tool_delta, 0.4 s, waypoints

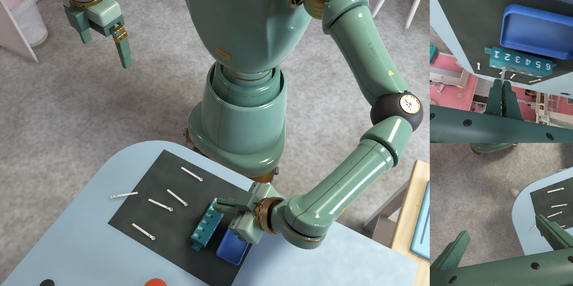R -225 500 552, 0 100 0, 80 0 -61, 110. L 14 705 291, -68 62 39, -49 1 -87, 4. Camera 771, 0 84 54, 100 0 0

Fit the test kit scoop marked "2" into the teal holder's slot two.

R500500500500500500500 L507500505500500500496
